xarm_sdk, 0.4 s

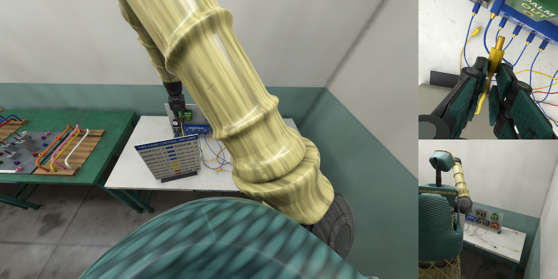R 731 -254 331, 7 -3 -100, -43 -90 -1, 14. Base. Head -34 49. Camera 114 -44 872, 54 -36 -76, -56 -83 0
arm.set_servo_cartesian([730.9, -253.6, 330.6, -179.7, -4.0, -25.6])
arm.set_gripper_position(106)
base.move(0.0, 0.0, 0.0)
head.move(-33.9, 49.4)

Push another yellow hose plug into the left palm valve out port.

arm.set_servo_cartesian([719.9, -278.6, 268.0, -180.1, -4.2, -35.2])
arm.set_gripper_position(0)
base.move(-0.2, 0.0, 0.0)
head.move(-33.8, 49.4)
